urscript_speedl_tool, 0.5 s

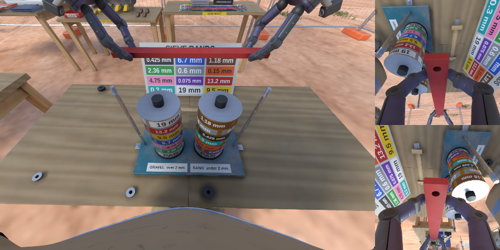R 157 139 324, -44 90 0, 0 0 -100, 26, tips 0 -25 145, 0 17 146. L -143 139 330, 44 90 0, 0 0 100, 26, tips 0 22 146, 0 -21 146. Base. Camera 453, 0 80 59, 100 0 0

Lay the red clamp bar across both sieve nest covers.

speedl(in_tool([-0.013, 0.170, -0.019, 0.00, 0.00, 0.00]), a=5) # right
rq_move(233) # right
set_thumb([0.000, 0.000, 0.000]) # right
set_index([0.000, 0.000, 0.000]) # right
speedl(in_tool([-0.009, -0.169, -0.021, 0.00, 0.00, 0.00]), a=5) # left
rq_move(233) # left
set_thumb([0.000, 0.000, 0.000]) # left
set_index([0.000, 0.000, 0.000]) # left
set_base([0.000, 0.000, 0.000])
